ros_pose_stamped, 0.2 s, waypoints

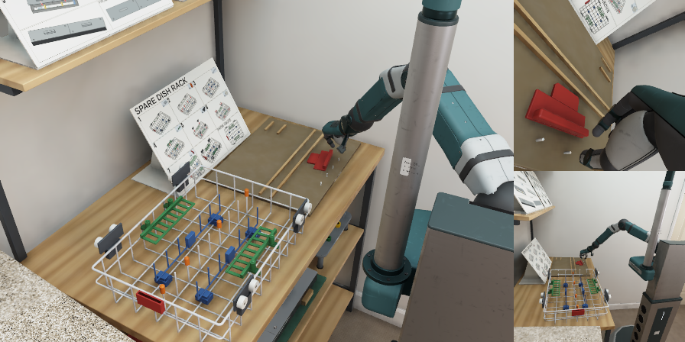R 609 472 67, 38 -10 -92, 40 91 7, 12, tips 15 28 125, 15 65 126, 6 44 74. Base. Camera -789 97 998, 73 35 -58, 43 -90 0
pose: {position: {x: 0.6093, y: 0.4723, z: 0.0668}, orientation: {x: 0.208, y: 0.958, z: -0.006, w: 0.199}}
gripper: {position: 0.0118}
thumb: {thumb_x: 0.0149, thumb_y: 0.0278, thumb_z: 0.1248}
index: {index_x: 0.0154, index_y: 0.0653, index_z: 0.1256}
middle: {middle_x: 0.0063, middle_y: 0.0438, middle_z: 0.0741}
base: {forward: 0.0000, left: 0.0000, turn_left: 0.000}

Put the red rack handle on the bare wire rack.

pose: {position: {x: 0.5935, y: 0.4870, z: 0.0648}, orientation: {x: 0.014, y: 0.894, z: 0.024, w: 0.447}}
gripper: {position: 0.0116}
thumb: {thumb_x: 0.0148, thumb_y: 0.0279, thumb_z: 0.1248}
index: {index_x: 0.0152, index_y: 0.0656, index_z: 0.1256}
middle: {middle_x: 0.0063, middle_y: 0.0439, middle_z: 0.0739}
